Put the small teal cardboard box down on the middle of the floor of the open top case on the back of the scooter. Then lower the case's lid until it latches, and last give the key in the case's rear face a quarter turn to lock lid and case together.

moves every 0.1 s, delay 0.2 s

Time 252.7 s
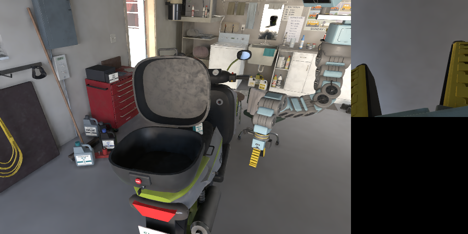C528 R602667450502599490562507578092e638614498

hold
R500497500
R500490500e500490500
R500481500e500481500
R499476500e500477500
R500477500e499478499
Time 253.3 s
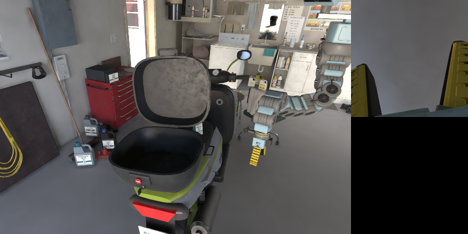C528 R602664450502599490562507578092e638612498

R500479500e500479499
R499485500e500483499
hold
hold
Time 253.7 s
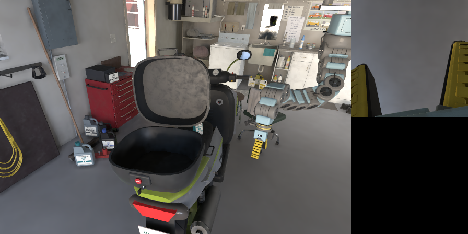C528 R602654450501599490562507578092e638602498

hold
hold
hold
R490506509499497501500e493508510
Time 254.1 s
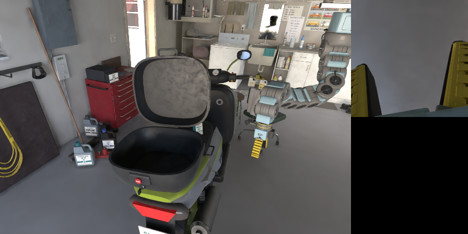C528 R602653450502599490562507578092e638601498

R477512518498495503500e489513517
R468517527497493504500
R466520530497491505500
R464520535497491506500
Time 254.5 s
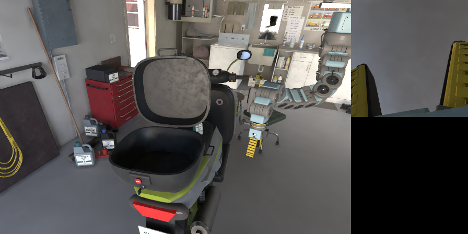C528 R595657455499599488557510581092e636603501

R465519537496491507500
R468518540496490508500
R470518543496490508500
R474516545496490508500
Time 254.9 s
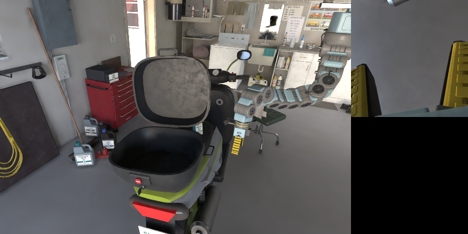C528 R580665470493598483544519588092e631609512

R476514547496491509500e500512544
R480512550497491510500e504511547
R483510551497491510500
R488508553497491510500
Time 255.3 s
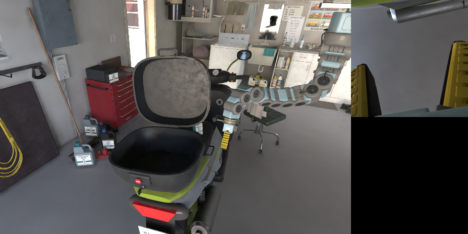C528 R569671490485596476527528592092e629614529

R491505553497491511500
R495504554498492510500
R498503554499493510500
R499500553499493511500
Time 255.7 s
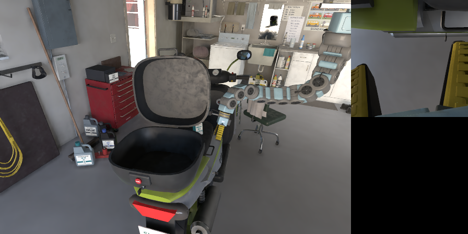C528 R564674513474592470510533594092e633619551

R503500554500493510500e522503545
R505499554501493510500
R505497553501494511500
R508498552502494510500
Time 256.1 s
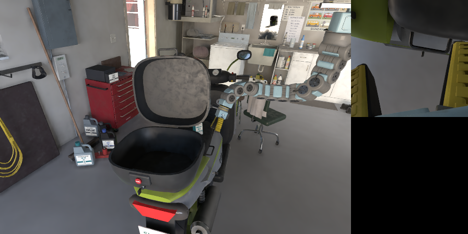C528 R564674537464587467494533594092e642622572

R509498553503495510500
R508497552503495511500
R508498552504495511500
R504501551506495510500
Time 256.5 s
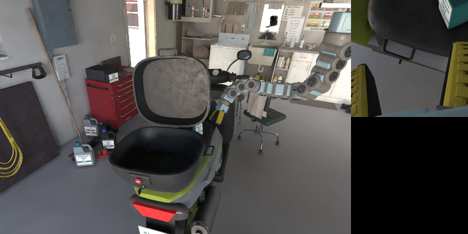C528 R568673560453582467481528594092e653624589

R497505546507496510500e512516513
R488508530506497508500e501517503
R483509513504498505500
R487506504
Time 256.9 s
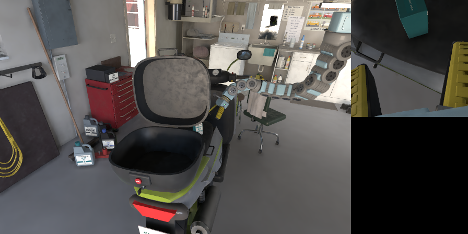C528 R569674581444577470471516594092e662628598

R497504502501501501500
hold
hold
hold
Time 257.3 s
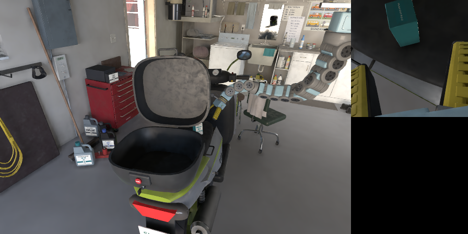C528 R564676583441576471469512594092e659631597

hold
R488506495499500500500
R476513490497499500500
R469516485497499500500
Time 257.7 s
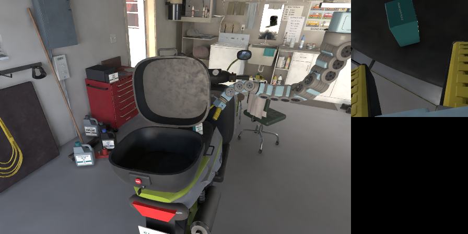C528 R564677583441576471470512595092e660631597

R469517487498499500500
R473519486
R476518487500500500500
R482519489
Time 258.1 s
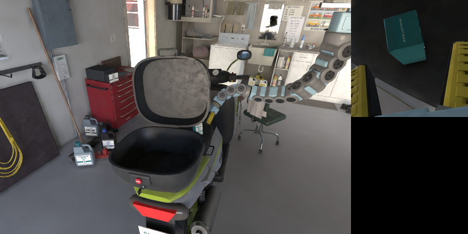C528 R551685578442574466467517593092e646634589

R483515491
R488513493
R490510494
R494504497
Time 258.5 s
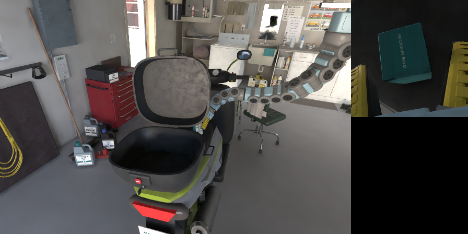C528 R543693573442574465467518593092e636633581

hold
hold
R500500500500501500460
R500500500500501500460
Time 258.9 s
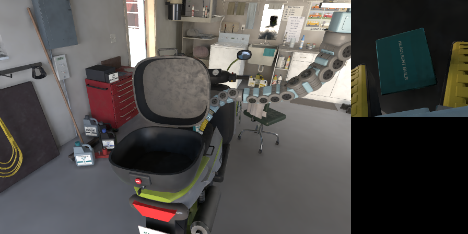C528 R541694572442574466467517593092e632633578

R500501500500500500460
R500500500500500500460
R500500500
hold
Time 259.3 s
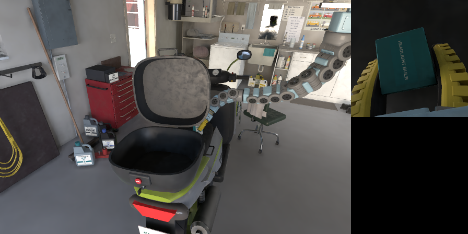C528 R541694572442574467468517593050e632633578

hold
hold
R497486502500500501500
R496472504500500502500
R501464508500499504504
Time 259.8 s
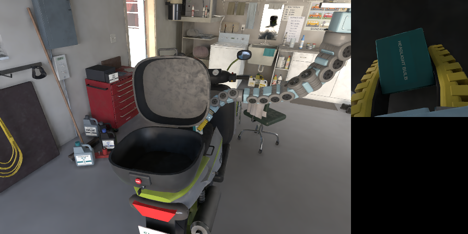C528 R541694572442574467468517593047e632633578

R511462509500498504500
R522461512501497504500
R528460514502496505500
R533462515501496504500
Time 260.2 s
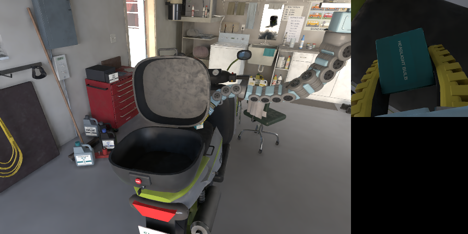C528 R543680575439572468467514594047e638631584

R536465514500496503500
R537465515500496503500e538483533
R539468516500497502500e540480532
R540469517500497501500e539483528
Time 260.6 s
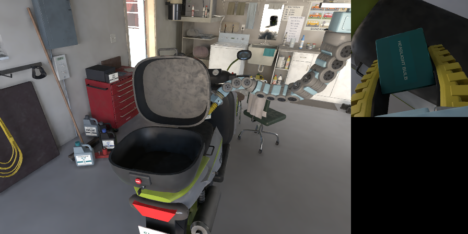C528 R557663581435570469464508593047e655628597

R540469516500496502500e537484526
R541471516
R542472516500497501500
R543471516
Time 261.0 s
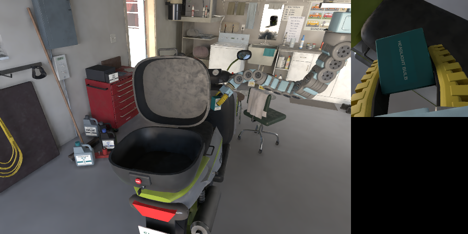C528 R574649587434568468460505592047e673619609

R543472517499497501500
R543472517
R543472516499497501500
R542473517e536488514
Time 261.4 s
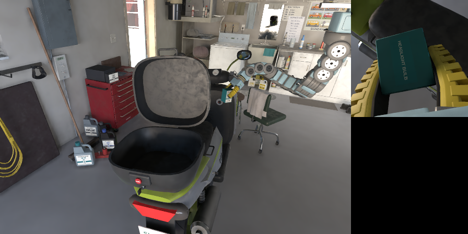C528 R593637594434567467458503591047e690612618

R540474515499498501500
R533479513499498501500e524498509
R525485509e514503507
R513491505e505501505
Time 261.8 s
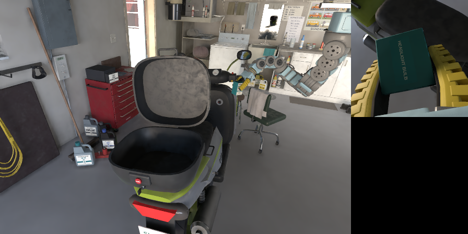C528 R612625601433566466457502590047e707607624

Re501500502
hold
hold
hold
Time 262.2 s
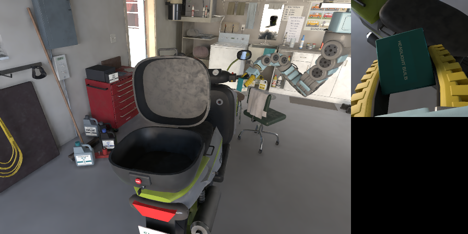C528 R619621603434566465456503590047e711607626

B500503500
B500507500
B500512500
B500517500
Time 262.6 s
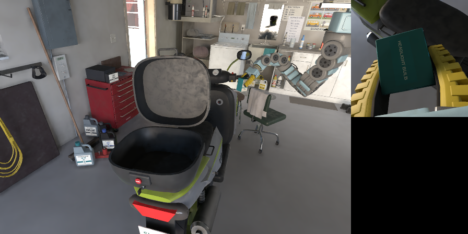C528 R618621602434566465455503589047e711607625

B500523500
B500528500
B500532500
B500536500
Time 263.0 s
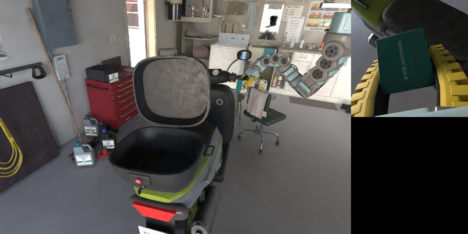C528 R615621595434566465455503589047e708607619

B500541500
B500545500
B499549500
B499552500
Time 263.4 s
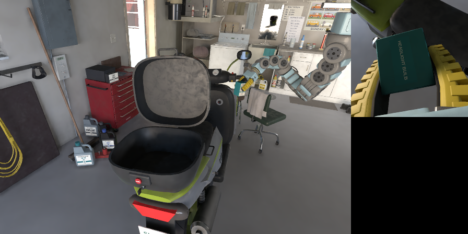C528 R607621580434566465455503589047e701607604

B500556500
B500559500
B500562500
B500565501
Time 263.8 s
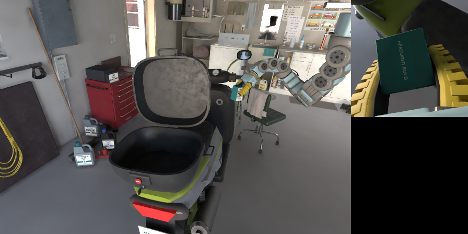C528 R597621558434566465455503589047e691607584

B500568501
B500569500
B500570500
B500571500
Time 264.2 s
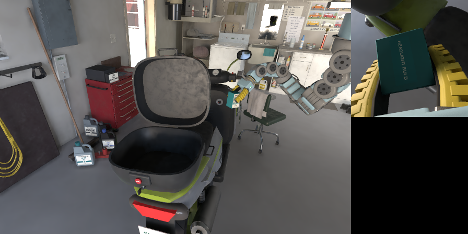C528 R584621532434566464455503589047e679607558

B500573500
B500574500
B499574500
B499573500
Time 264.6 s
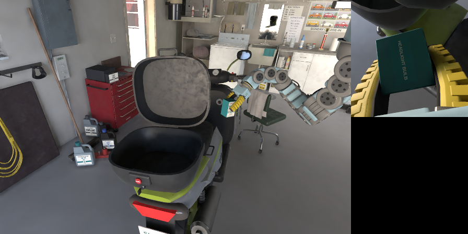C528 R571621503434566464455503589047e665607529

B500572500
B501572500
B500571500
B499570500
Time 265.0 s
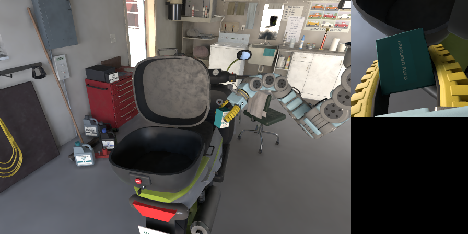C528 R557621474434566465455503589047e651607500

B500567500
B500565500
B500563500
B500560500
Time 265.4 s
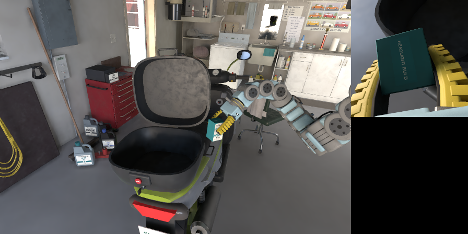C528 R543621446434566465455503589047e638607472

B500557500
B500553500
B500550501
B500546501
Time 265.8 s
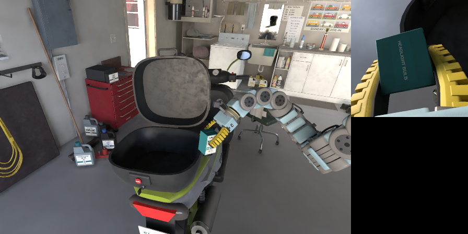C528 R532621423434566465455503589047e626607448

B500542500
B500537500
B500533500
B500528500
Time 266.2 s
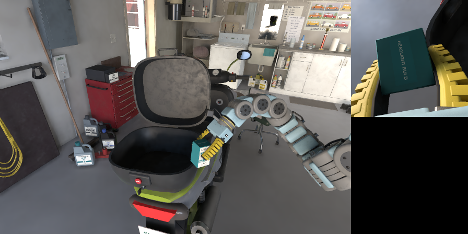C528 R524621404434566464455503589047e617607429

B500524500
B500519500
B500514500
B500508500
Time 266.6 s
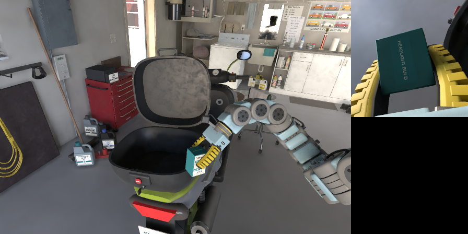C528 R518621394434566464455503589047e611607418

hold
hold
hold
hold
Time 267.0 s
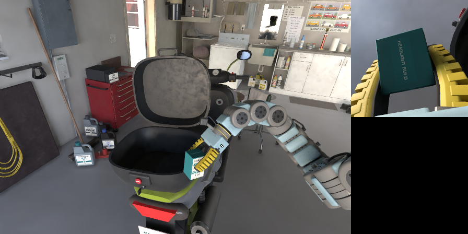C528 R517621391434566464455503589047e610607414

R489499515500503501500
R478498532500506501500
R472496542501508501500
R471496546502510501500
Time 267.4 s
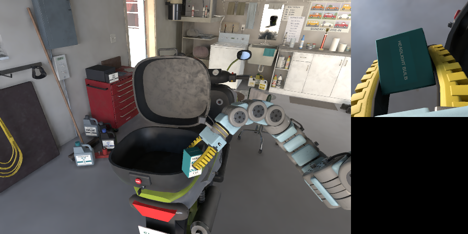C528 R514621396432565465457503590047e608607415

R470497549502512501500
R470498549502512501500
R471500548502513499500
R471502549502514497500
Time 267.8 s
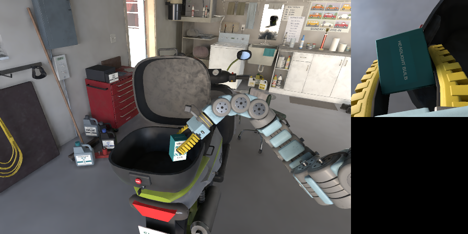C528 R502620416428565475469503595047e597607418

R471508548502514496500
R472514546502513496500
R476524542502513495500
R481535537502512493500
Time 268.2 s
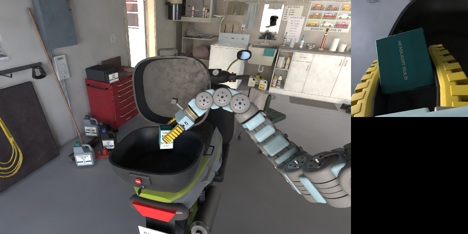C528 R489622436428568487485504599047e583604420

R487545529501511494500
R491549522501509495500
R497552516502507495500
R498551513502506496500
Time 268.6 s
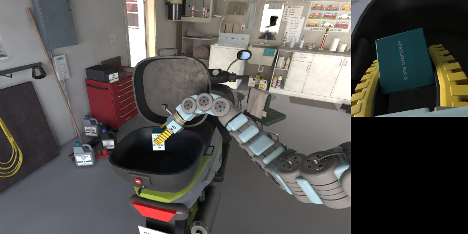C528 R481639451433574496500505600047e568605418

R500547508501504497500
R502540504
R503531501
R505526500
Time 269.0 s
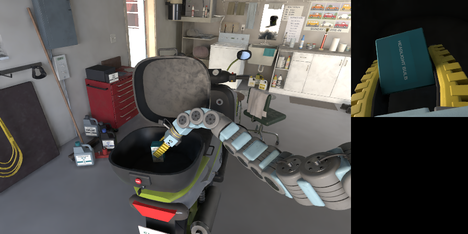C528 R480659455436577500506504600047e561614415

R504520501
R502514500
R501507499
hold
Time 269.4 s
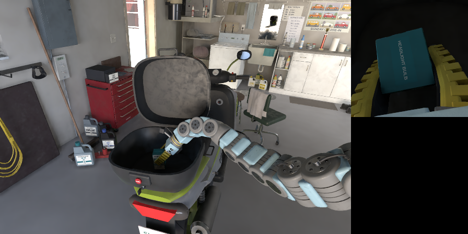C528 R481670455436577501506503600047e562620413

hold
R500502500500500500533
hold
hold
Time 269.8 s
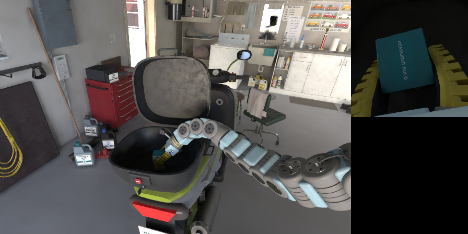C528 R481671455436577502506503600047e562621413

R500499500
hold
hold
R500491500
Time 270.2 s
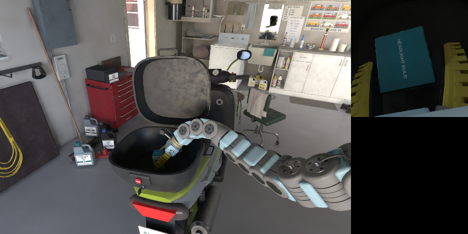C528 R481671455436577502506503600079e562621413

R500474501
R499461502
R498456502
R499453503500499500463e498471506
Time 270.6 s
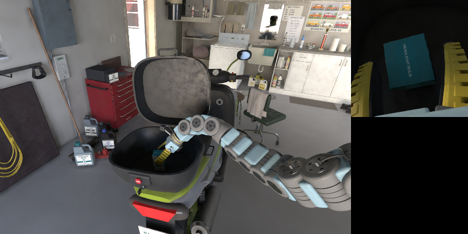C528 R481664455436577502507503600079e563619413

R500450504500500502500e499470507
R502447506500501504500
R506448507501501505500
R507448508502500507500
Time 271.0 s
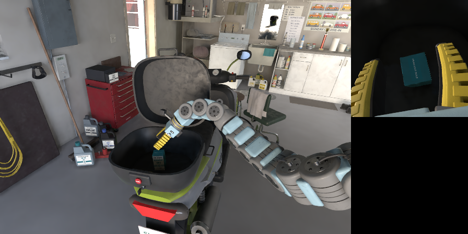C528 R481642456435576503507502600059e564608416

R508448509502501508500
R510449512502502508500e517486515
R510448511502501508500e516485515
R512448513502501508500e515480512
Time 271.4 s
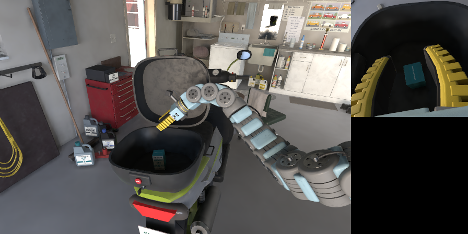C528 R485620460428569507509500600043e570599420

R512449513502501508500
R514450513503502508500
R515450514503502507500
R514451514502502506500e510479512
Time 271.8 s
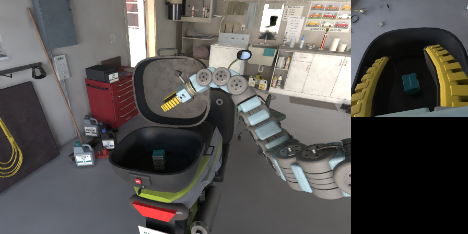C528 R490597465421560511512497599043e576591425

R514451515502502506500e509479513
R516453516502502506500
R517452517502503506500
R518453519502503504500
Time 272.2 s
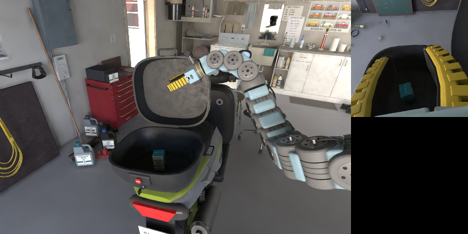C528 R496576471416552516516494599043e581581430

R518455519502503503500
R518455522502504503500
R519458525502504502500
R519462530502504501500
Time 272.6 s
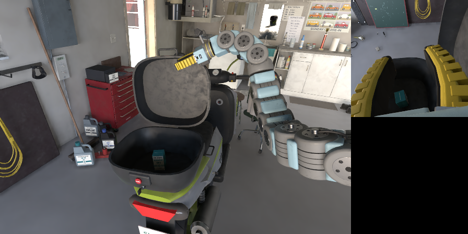C528 R504555479414546522521493598043e584568434

R520467535502505499500
R516475540501505498500
R510483544501506497500
R502493540501505496500
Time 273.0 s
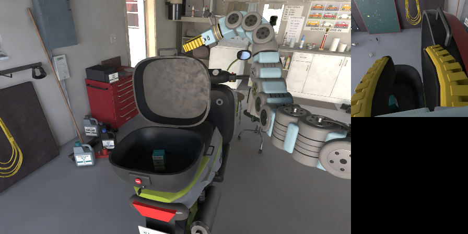C528 R513539494415545528526491596043e583553438

R495501529502504497500
R493504518502503498500
R496502507501502499500
hold
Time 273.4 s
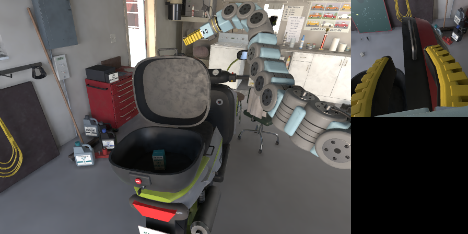C528 R513537509419549532530489595043e579538443

hold
hold
hold
R489508505
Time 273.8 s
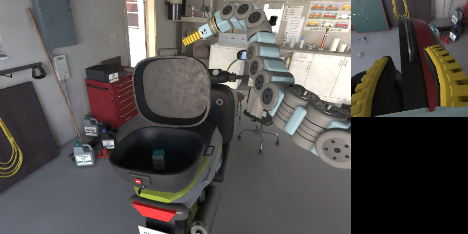C528 R512537510420549533531488594043e578537443

R479514510501500500500
R473517511e487505505
R474517511501501499500e488505505
R476515510501501500500e489501504
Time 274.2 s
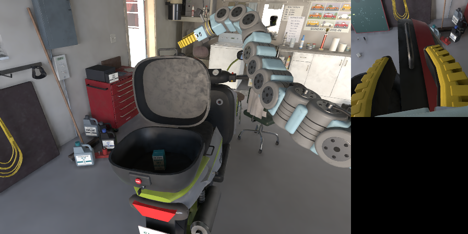C528 R506541512420549533531487594043e575538444

R480513509e492498503
R485509508e496494504
R489506505e498494503
R494503503
